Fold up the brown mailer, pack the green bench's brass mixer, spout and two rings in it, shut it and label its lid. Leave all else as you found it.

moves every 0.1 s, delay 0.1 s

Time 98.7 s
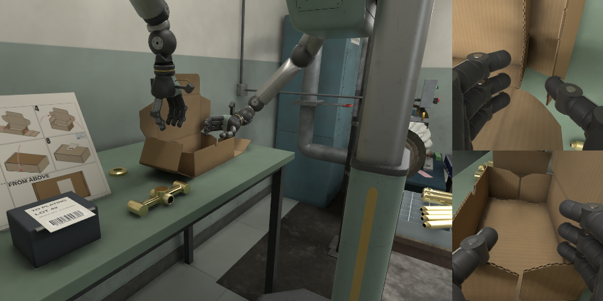C516 R490562523446513417417478551058t500462645i523537646m500537647r477537647e581486565 L455541462506598518451519415032t500526645i523476647m500476647r477476646e444437383

L475506456521501482500
L476518458522500483500
L478529464522500485500
L479537469522500486500
Rt500499500 L485541477518500489500
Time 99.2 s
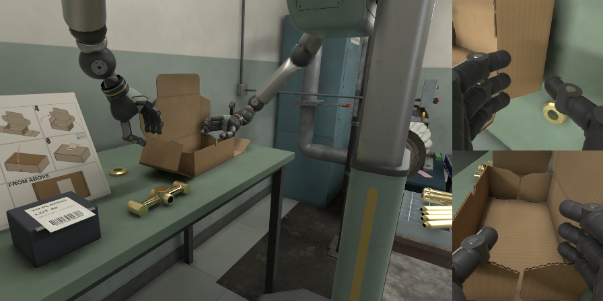C516 R490562523446514417417478551058t500462645i523537646m500537647r477537647e580486565 L443552440532577555462564433032t500526645i523476647m500476647r477476646e456446354

L490540485513500492500
L496526493507500496500
hold
L501500502
L501500501
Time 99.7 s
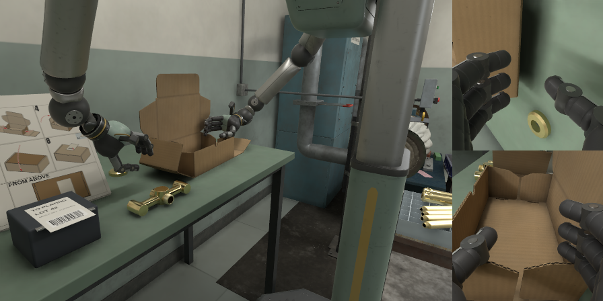C516 R490562523446514417417478551058t500461645i523537646m500537647r477537647e580486565 L441563436537567564467574442032t500526645i523476647m500476647r477476646e456454357

Rr500498500 L501502502500499500500t500502500i500498500m500498500r500498500
L506512511503499498500t500504500i500496500m500496500r500496500
Rt500499499 L513522522507500495500
L517518527509500494500
L517507526510499494500
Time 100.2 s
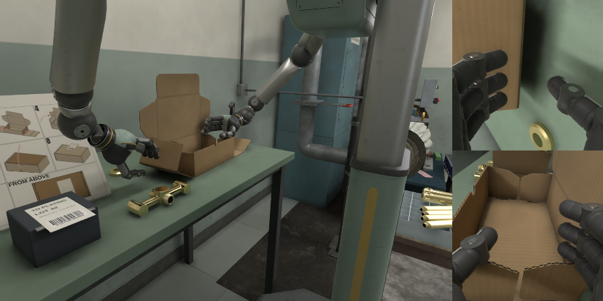C516 R489562523446514417417478551058t500461645i523537646m500537647r477537647e580486565 L446569445541557571472582450039t500529645i523472647m500472647r477472646e456463363

L515495525508499496500
L515488525505500497500e499502503
L515486526502500499500e496495503
L515488526498500501500
L516489526494500504500
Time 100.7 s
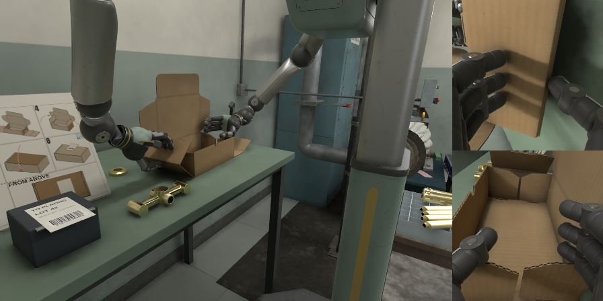C516 R489562523446514417417478551058t500461644i523537646m500537647r477537647e581486565 L453564457542552574475585455040t500530645i523472647m500472647r477472646e456464365

Rt500499501 L516491526490500507500
L514494523485500509500
L512498520481500511500
L509506515478500513500
L507514511475501515500t500500501
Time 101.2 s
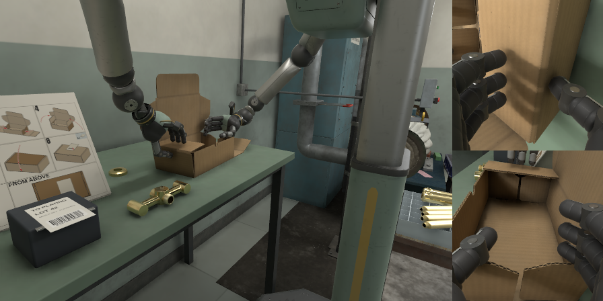C516 R490562523446514417417478551058t500461645i523537646m500537647r477537647e581486565 L459563468530578555462563432040t500530645i523472647m500472647r477472646e451458372

L505519508473501516500t500499501e489496553
L503522507474500516500e492497562
L502523505481500512500t500499500e498504553
L501524501487500507500
L500524497492500504500i500501500m500501500r500501500
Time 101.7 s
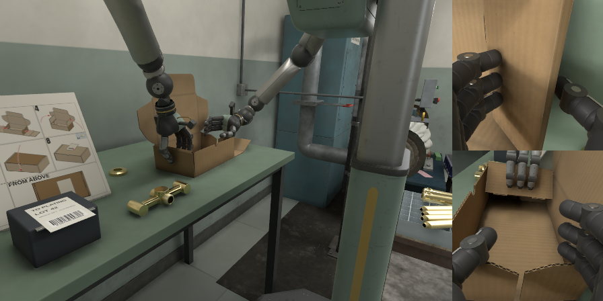C516 R490562523446513417417478551058t500461645i523537646m500537647r477538647e580486564 L461571472511597522452525416047t500533646i523467646m500468646r477468646e447457397

Lt500491498i500504500m500504500r500504500
Rr500495500
Rr500496500 Li500504500m500504500r500503500
Rt500501500 Lt500503500i500502500m500502500
Rr500496500 Li500502500m500502500
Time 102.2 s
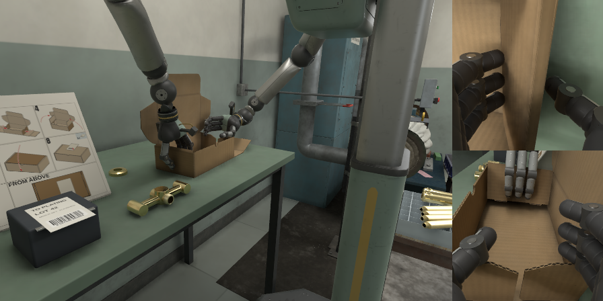C516 R490562523446514417417478551059t500461645i523537646m500537647r477538647e581486565 L461576471510598518452521415037t500526644i523471647m500471647r477471646e447459400

Lt500505501i500502500m500502500
Rt500501499 L499501499t500502501
Li500502500r500502501
hold
Rr500495500
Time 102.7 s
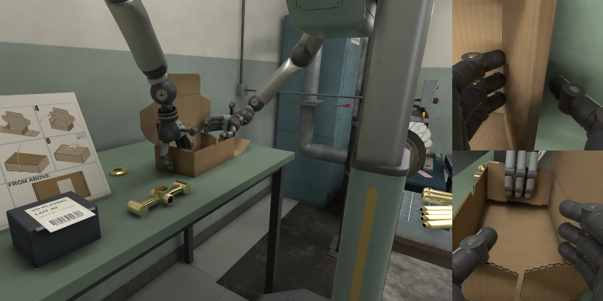C516 R490562523446514417417478551058t500461644i523537646m500537647r477538647e581486565 L461576471510598518452521415040t500530645i523472647m500472647r477472647e447459400

hold
hold
Lt500496500m500504500r500502499
L499501499t500494500i500501500m500506500
Rt500500501 L498502497m500501500
L498502496t500494500
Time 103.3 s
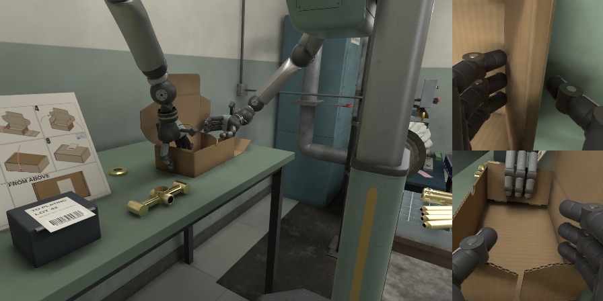C516 R490562523446514417417478551058t500461644i523537646m500537647r477537647e581486565 L460576470510598518452521415034t500525645i523473647m500474647r477473647e447459399

L498502497t500494500m500499499
L498502497t500494500
Rt500501500 L497502497t500494500r500501500
Rr500495500 L497502497t500494500
L498501497t500494500
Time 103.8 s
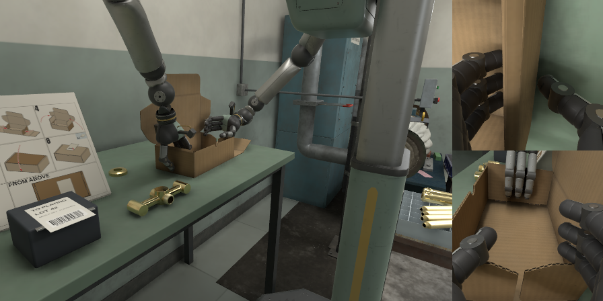C516 R490562523446514417417478551058t500461645i523537646m500537647r477537647e581486565 L459577468510598518452521415027t500517645i523472647m500472646r477473647e447459398

L498501497t500494500r500501500
L498501497t500494500
Rt500502500 L498501498t500494500
L498500498t500494500
Lt500499499
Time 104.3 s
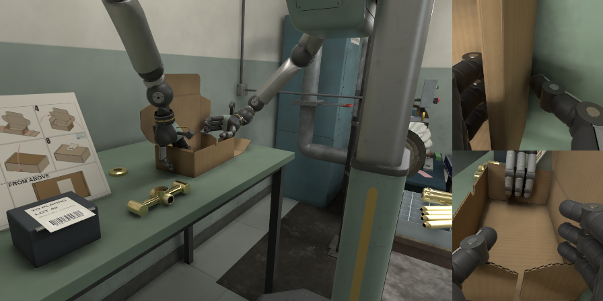C516 R490562523446514417417478551058t500461645i523537646m500537647r477537647e581486565 L459577467510598518452521415019t500509645i523472647m500472646r477472647e447459397

Lt500494497i500505499m500504500r500505499
Lt500487492i500510497m500508498r500510497
Rt500501500 Lt500479488i500514496m500513497r500514496
Lt500481488i500513496m500512496r500513496
L500500501t500483490i500511497m500510497r500511497
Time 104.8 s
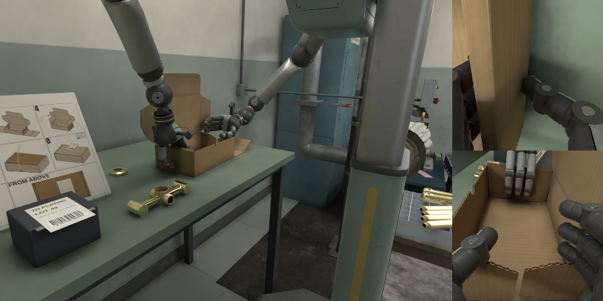C516 R490562523446514417417478551058t500462645i523537646m500537647r477537647e581486565 L458577466510598518452520415004t500501641i523479645m500479645r477479645e447459396

Lm500509498
Li500510497r500510497
Rr500495500
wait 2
L500500501505499496500
L500500500510499493500
L500500500512500493500
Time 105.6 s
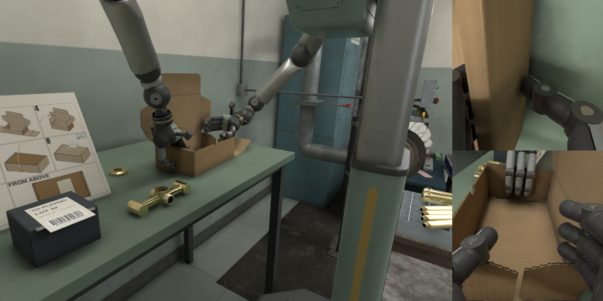C516 R490562523446514417417478551058t500462645i523537646m500537647r477537647e581486565 L458578466514596525454529416003t500501641i523480645m500480645r477480645e448460391

L500500500512500493500
Rt500500499 L500499500510500493500
L499498500509500494500
Rr500495500 L499498500507500496500
hold
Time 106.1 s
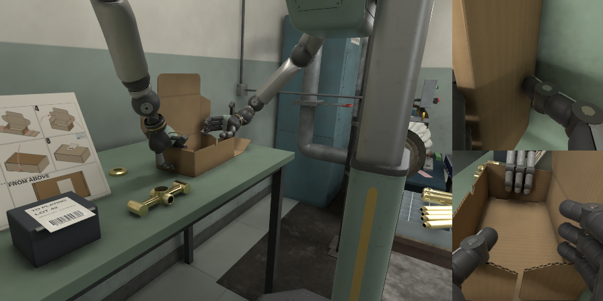C516 R490562523446514417417478551057t500462644i523537646m500537647r477537647e581486565 L459578466522590539456544422005t500503642i523480645m500480645r477480645e449462384

hold
Rt500500501 L499501500504500498500t500484491i500507498m500506498r500507498
L499503500505500497500t500487494i500505499m500504499r500505499
Rt500499501 L500504500t500489495i500504499m500503499r500504499
L500507500t500491496i500503500m500502500r500503500
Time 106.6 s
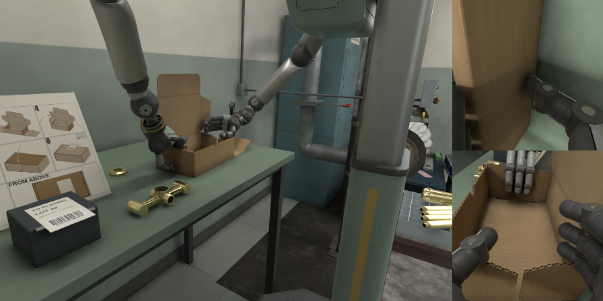C516 R490562523446514417417478551058t500462645i523537646m500537647r477537647e581486565 L459578466522589540456546423006t500504642i523479645m500479645r477480645e450463383

L500510500t500492497i500503500m500502500r500503500
L500513500t500493498r500503500
L500515500t500493497
L500516499t500494498i500505499m500504499e502508503
L500516499
